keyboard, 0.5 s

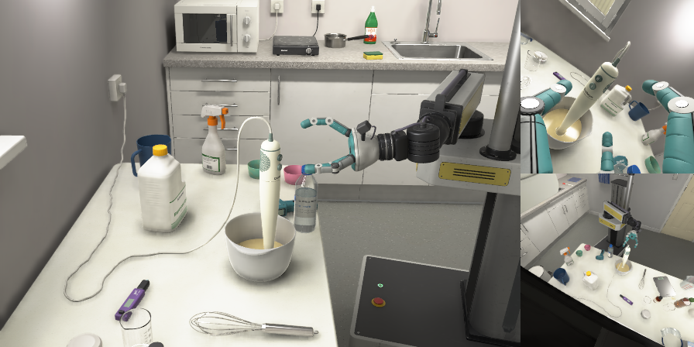R 113 451 1067, -99 13 5, 3 -12 99, 113, tips 0 -65 147, 56 32 147, -56 32 147. Camera 746, 0 42 91, 100 -1 0

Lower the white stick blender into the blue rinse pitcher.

> f48
